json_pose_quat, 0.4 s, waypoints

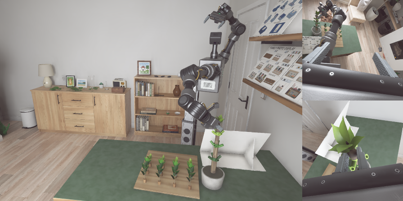R 198 -751 1176, 52 59 -62, 75 -66 0, 21. L 30 -176 1772, -32 -74 -59, -93 13 35, 110. Base. Camera 249 -1785 1627, -39 87 -29, 91 41 1
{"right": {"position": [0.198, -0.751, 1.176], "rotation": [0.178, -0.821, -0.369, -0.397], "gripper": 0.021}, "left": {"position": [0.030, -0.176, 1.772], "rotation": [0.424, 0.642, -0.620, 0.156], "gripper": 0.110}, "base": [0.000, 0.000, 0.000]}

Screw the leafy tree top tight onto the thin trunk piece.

{"right": {"position": [0.198, -0.750, 1.179], "rotation": [0.029, -0.897, -0.060, -0.437], "gripper": 0.000}}
